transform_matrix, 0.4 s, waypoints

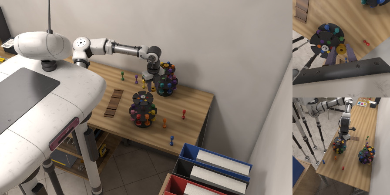R 657 -175 230, 1 1 -100, 84 -54 1, 31. Base. Camera -402 -706 1256, 65 35 -68, 48 -88 0
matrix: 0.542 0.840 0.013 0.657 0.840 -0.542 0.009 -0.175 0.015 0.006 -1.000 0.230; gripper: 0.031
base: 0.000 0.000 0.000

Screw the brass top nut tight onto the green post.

matrix: 0.274 0.962 0.007 0.607 0.962 -0.274 0.010 -0.140 0.012 0.004 -1.000 0.235; gripper: 0.020
